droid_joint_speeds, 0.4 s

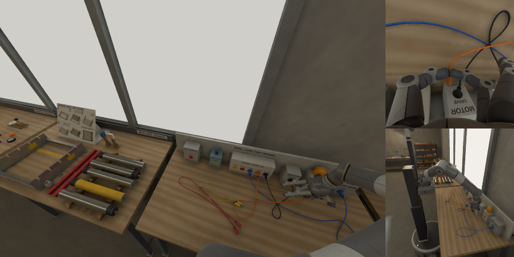R joints 64 60 35 83 -41 59 -133, 545 -368 66, 5 20 -98, -1 98 20, 1, tips 0 -14 158, 30 113 166, 0 10 160, -30 113 166. Torso joints 869. Base. Camera 23 174 899, 75 17 -64, 22 -98 0

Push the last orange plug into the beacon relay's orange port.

[-0.04, 0.37, -0.07, -0.80, -0.05, 0.48, -0.51, 1.00, 0.000, 0.000, 0.000, 0.000, 0.000, 0.000, 0.000, 0.000, 0.000, 0.000, 0.000, 0.000, 0.000, 0.000, 0.000, 0.000]
